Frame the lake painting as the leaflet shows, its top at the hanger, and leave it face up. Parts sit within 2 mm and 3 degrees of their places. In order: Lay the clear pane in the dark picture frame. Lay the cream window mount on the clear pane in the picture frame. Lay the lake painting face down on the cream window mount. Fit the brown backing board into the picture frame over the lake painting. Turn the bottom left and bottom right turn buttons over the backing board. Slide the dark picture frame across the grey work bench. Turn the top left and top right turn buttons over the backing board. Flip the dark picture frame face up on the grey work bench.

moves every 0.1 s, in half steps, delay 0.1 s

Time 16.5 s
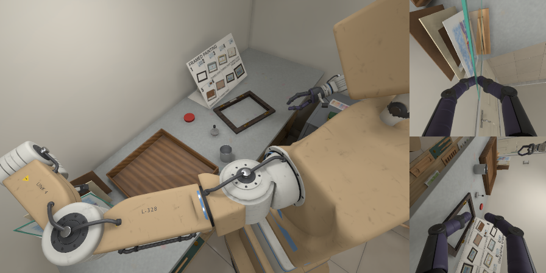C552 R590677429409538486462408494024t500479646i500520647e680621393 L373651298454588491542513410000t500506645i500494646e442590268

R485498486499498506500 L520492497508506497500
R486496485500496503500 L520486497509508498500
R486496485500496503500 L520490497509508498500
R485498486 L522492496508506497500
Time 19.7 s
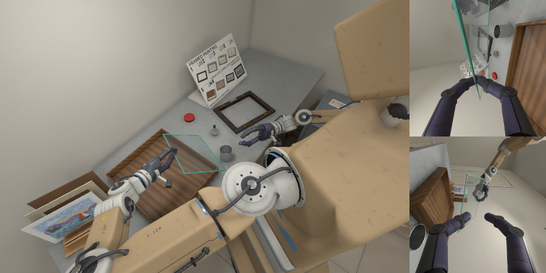C552 R526667373411486457514401505024t500479646i500520647e639649383 L461655352549529582480596478000t500505645i500494646e449599251

L546510501522506479500
L546506501519508478500
L537502500517506482500
L526498498513504488500
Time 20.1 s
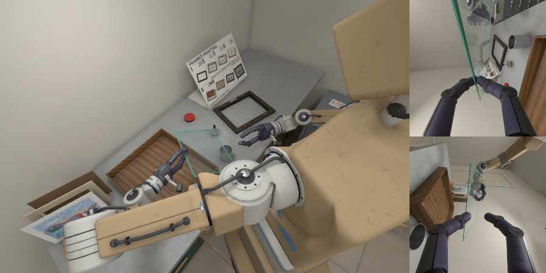C552 R526667373411486457513401505024t500479646i500520647e639649383 L470658353557508581494600494000t500505645i500494646e442600270

L516496498
L509496498502500496500e503514500
hold
L502496499
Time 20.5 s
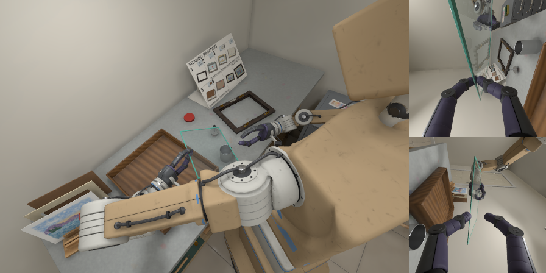C552 R526667373411486457514401505024t500479646i500520647e639649383 L474658353559500581500600500000t500505645i500494646e442606275

hold
hold
hold
R492502496496500505500
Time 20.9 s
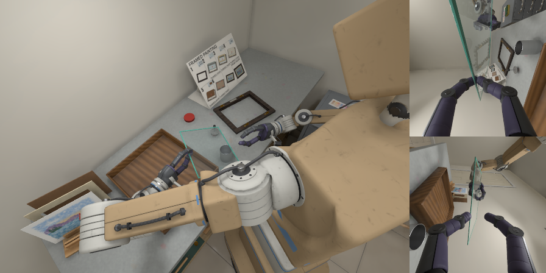C552 R526667373411486457514401505024t500479646i500520647e639649383 L474658353559500581500600500000t500505645i500494646e442606275

R481508492492500509500
R469516485488498511500
R465518483487498512500
R465510483490498510500
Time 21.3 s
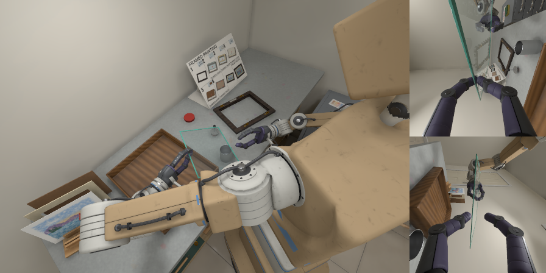C552 R522669372412479457519402510024t500479646i500520647e631650380 L474658353559500581500600500000t500505645i500494646e442606275

R471502484493498508500
R473494487
R477490490
R481490492 Lt500474483i500542467
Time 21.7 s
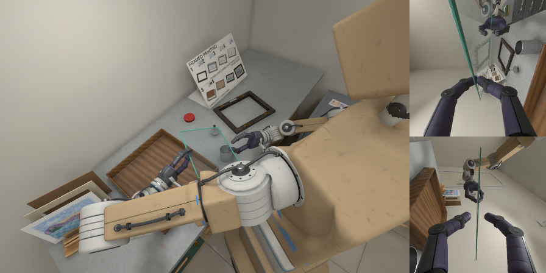C552 R515670369414471457524404516024t500479646i500520647e618649376 L474658353559500581500600500000t500505645i500494646e442606275

R488494494
R495494496
hold
hold
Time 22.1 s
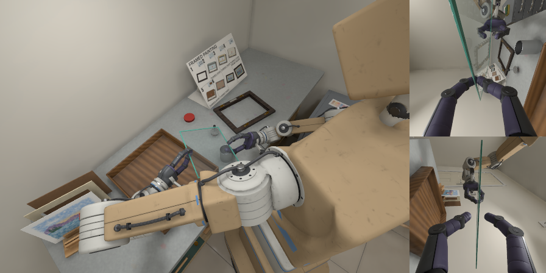C552 R512669368414471458524404516024t500479646i500520647e615648375 L474658353559500581500600500000t500505645i500494646e442606275

R503498498
hold
Rt500504500i500495500
hold
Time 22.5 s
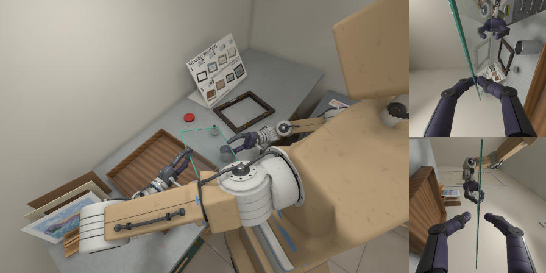C552 R512669368414471458524404516024t500479646i500520647e615648375 L474658353559500581500600500000t500505645i500494646e442606275

Rt500504500
Rt500504500i500495500
Rt500504500i500495500
Rt500504500i500495500
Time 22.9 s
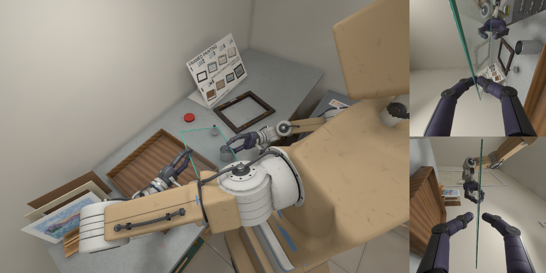C552 R512669368414471458524404516013t500485646i500515647e615648375 L474658353559500581500600500000t500505645i500494646e442606275

Rt500504500i500495500
Rt500504500i500495500
Rt500504500i500495500
Rt500504501i500495500
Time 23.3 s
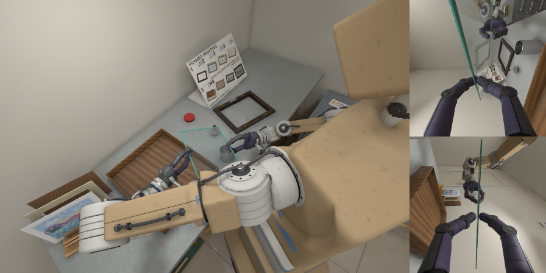C552 R512669368414471458524404516001t500490646i500508647e615648375 L474658353559500581500600500000t500505645i500494646e442606275

Rt500504501i500496500
Rt500504498i500492496
Rt500515491i500475485
Rt500525483i500462472
Rt500528481i500460469
Ri500460469
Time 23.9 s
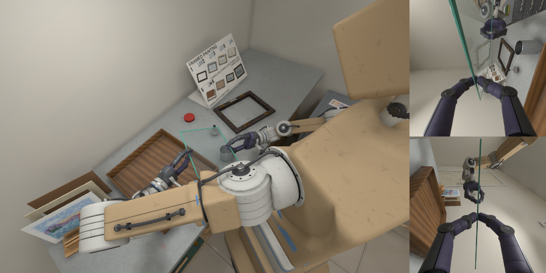C552 R512669367414471458524404516000t500494645i500505646e615648375 L474658353559500581500600500000t500505645i500494646e442606275

hold
L502498499t500486493i500524486
L500504497t500499500i500501500
L496510495t500502500i500498500
L492514493t500504500i500496500
L482512489t500510499i500490499e506526501
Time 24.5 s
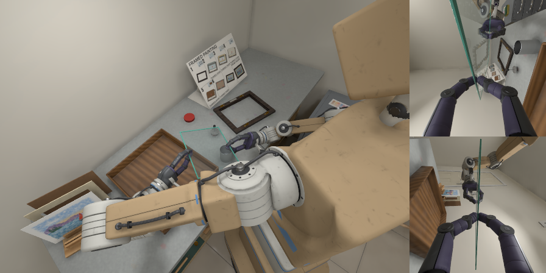C552 R512669368414471458524404516000t500494645i500505646e615648375 L473660353559500581500600500000t500507646i500492647e442607277

L465504483t500515500i500486499e506526488
R506496501500502500500 L455496483498492501500t500515500i500489500
R508496507503504500500 L453490490496480505500t500507501i500494500
R519500526508514497500 L454486505493464508500t500500501e501464454
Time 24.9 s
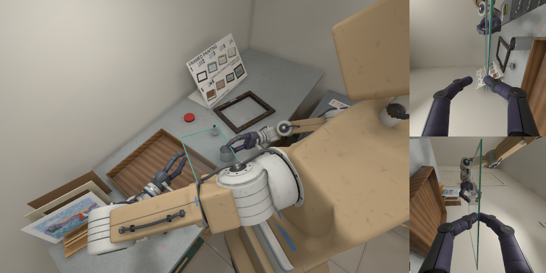C552 R512670368414472458524404516000t500494644i500506646e616649375 L465662350558501582500600499024t500522645i500481646e443611275

R535504554511528492500 L459486518489448508500
R548510574512538489500t500524484i500458467 L465488523486440511500t500497500
R553512585508542484500e589522496 L468490524484438512500
R552512591504546482500e584518490 L463490525483436510500
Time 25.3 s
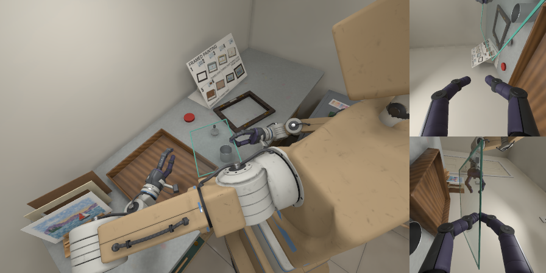C552 R519672381405481476519402503000t500495644i500506646e635653376 L454659354521511597495599490026t500521646i500479646e444600263

R553508595500548483500 L462490526483434508500
R552504591497548482500 L463490527486434505500
R552502591494548482500 L463490527485434504500
R552498593494550482500 L462490526484434502500
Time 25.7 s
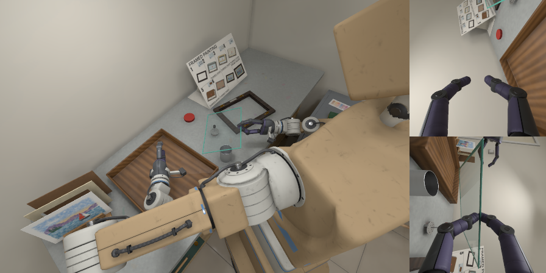C552 R528674400400494506506400499000t500495644i500506646e647655373 L445658360480520596497598479025t500521646i500479646e444601264

R550496595492550483500 L459490525484434499500
R543496578493542488500 L465496516485444494500
R530500550494528492500 L476500505488462491500e509546553
R519498533496520495500 L483500498491474494500e510538527
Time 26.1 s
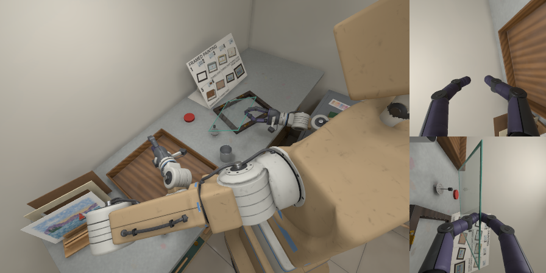C552 R538675420408508539494400504000t500495644i500506646e653657369 L435657364442530575509595469025t500521646i500479646e443612278

R516498528496516495500 L484498499492480496500e512538513
R516500528496516495500 L486498501492480496500e516548508
R516500528496516495500 L488496504492482496500e529568499
R516502528498516497500t500524485i500458466 L480498497491482494500e537572490
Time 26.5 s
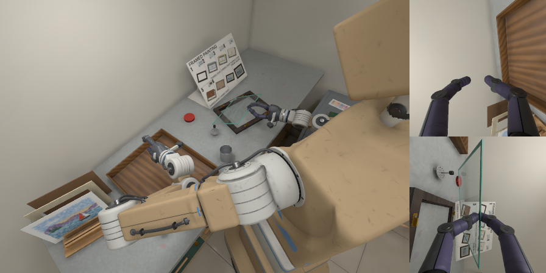C552 R542676427414513550490401508000t500495644i500506646e653658368 L431657364432537563519592466025t500521646i500479646e445620281

R515504526498514497500 L470498483488482494500e521538484
R516506528496514495500 L467498479488486494500e506506478
R516508528496514495500 L471496484488488494500e507506470
R517508527496516495500 L471496484488488494500e528536464
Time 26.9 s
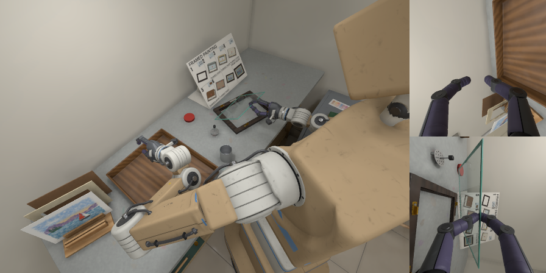C552 R545677434421517558488402512000t500495644i500506646e651658368 L425658361427546551527588461025t500521646i500479646e450628277

R517508527495516496500 L468494481488488494500e544558475
R519512533495518496500 L456494471481486492500e564582499
R521518542495520496500 L436496458472486489500e571588529
R522522543492522496500 L419500445465486486500
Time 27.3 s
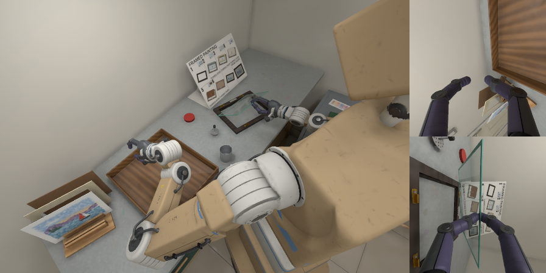C552 R548680441429522567486403517000t500495644i500506646e648658367 L417659357426555538536581454025t500521646i500479646e459640273

R519520536492520496500 L405500439460486487500
R513512525496514498500 L400494440458486487500
R508506511 L397490439456488485500
R505498504500502500500 L397484442459492485500
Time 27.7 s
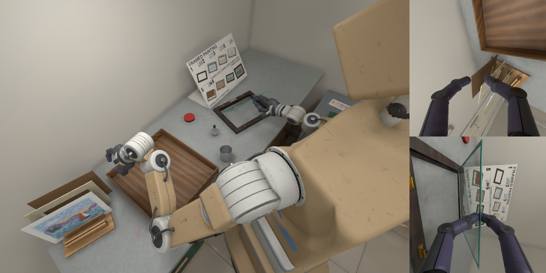C552 R552685449439527574486404524000t500495644i500506646e643659368 L398661343431571513550560437025t500521646i500479646e465647283

R504496499 L397480445458496484500
Rt500523486i500457465 L395476449458500484500
L409474458462506486500
L421472464468510487500
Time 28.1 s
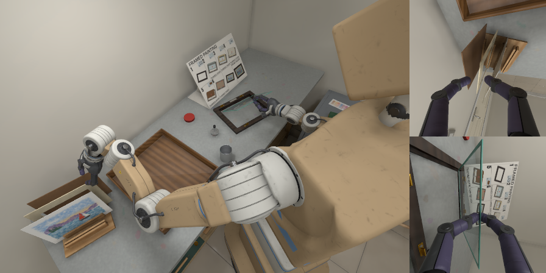C552 R552685450440528575486404524000t500495644i500506646e643659368 L373659329443580484559526423025t500521646i500479646e453632297

L443474473477510490500
L465478483487508492500
L483482490
L495488496498502501500
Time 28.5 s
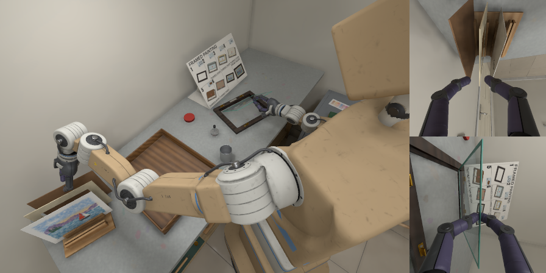C552 R552685450440528575486404524000t500495644i500506646e643659368 L363657324449582475555509417025t500521646i500479646e449623302

hold
hold
hold
hold
R498504504506500501500
